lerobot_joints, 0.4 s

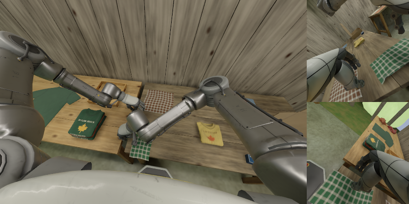R joints 76 11 -103 119 41 -54 49, 313 180 121, 0 -19 -98, 1 98 -19, 43, tips 14 21 134, 25 80 136, 7 80 136, -11 81 131. L joints 83 62 -133 111 37 18 18, 512 184 121, 6 -20 -98, 1 98 -20, 43, tips 14 -21 134, 25 -81 135, 7 -81 135, -11 -81 132. Torso joints 841. Base. Head 9 52. Camera 131 14 733, 61 9 -79, 15 -99 0
{"right_j1.pos": 76.0, "right_j2.pos": 10.8, "right_j3.pos": -103.1, "right_j4.pos": 118.7, "right_j5.pos": 41.0, "right_j6.pos": -54.4, "right_j7.pos": 48.7, "right_grip.pos": 42, "right_thumb_x.pos": 13.7, "right_thumb_y.pos": 21.0, "right_thumb_z.pos": 134.1, "right_index_x.pos": 24.9, "right_index_y.pos": 80.3, "right_index_z.pos": 135.5, "right_middle_x.pos": 6.6, "right_middle_y.pos": 80.5, "right_middle_z.pos": 135.5, "right_ring_x.pos": -11.5, "right_ring_y.pos": 81.0, "right_ring_z.pos": 131.4, "left_j1.pos": 83.3, "left_j2.pos": 61.9, "left_j3.pos": -133.0, "left_j4.pos": 110.8, "left_j5.pos": 36.7, "left_j6.pos": 18.3, "left_j7.pos": 17.7, "left_grip.pos": 42, "left_thumb_x.pos": 13.8, "left_thumb_y.pos": -21.3, "left_thumb_z.pos": 134.0, "left_index_x.pos": 24.9, "left_index_y.pos": -80.9, "left_index_z.pos": 135.2, "left_middle_x.pos": 6.7, "left_middle_y.pos": -80.5, "left_middle_z.pos": 135.5, "left_ring_x.pos": -11.5, "left_ring_y.pos": -81.0, "left_ring_z.pos": 131.5, "t1.pos": 841.4, "forward.pos": 0.0, "left.pos": 0.0, "turn_left.pos": 0.0, "pan.pos": 8.6, "tilt.pos": 51.6}

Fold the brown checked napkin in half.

{"right_j1.pos": 79.1, "right_j2.pos": 19.4, "right_j3.pos": -101.2, "right_j4.pos": 119.5, "right_j5.pos": 44.6, "right_j6.pos": -47.4, "right_j7.pos": 43.8, "right_grip.pos": 41, "right_thumb_x.pos": 14.0, "right_thumb_y.pos": 21.3, "right_thumb_z.pos": 134.2, "right_index_x.pos": 24.9, "right_index_y.pos": 79.8, "right_index_z.pos": 135.5, "right_middle_x.pos": 6.6, "right_middle_y.pos": 80.5, "right_middle_z.pos": 135.5, "right_ring_x.pos": -11.4, "right_ring_y.pos": 81.1, "right_ring_z.pos": 131.4, "left_j1.pos": 90.7, "left_j2.pos": 55.8, "left_j3.pos": -135.1, "left_j4.pos": 105.7, "left_j5.pos": 37.4, "left_j6.pos": 18.5, "left_j7.pos": 23.0, "left_grip.pos": 42, "left_thumb_x.pos": 14.1, "left_thumb_y.pos": -21.6, "left_thumb_z.pos": 134.1, "left_index_x.pos": 24.9, "left_index_y.pos": -81.0, "left_index_z.pos": 135.2, "left_middle_x.pos": 6.7, "left_middle_y.pos": -80.4, "left_middle_z.pos": 135.4, "left_ring_x.pos": -11.4, "left_ring_y.pos": -80.3, "left_ring_z.pos": 131.5, "t1.pos": 841.0, "forward.pos": 0.0, "left.pos": 0.1, "turn_left.pos": 0.0, "pan.pos": 8.6, "tilt.pos": 51.6}
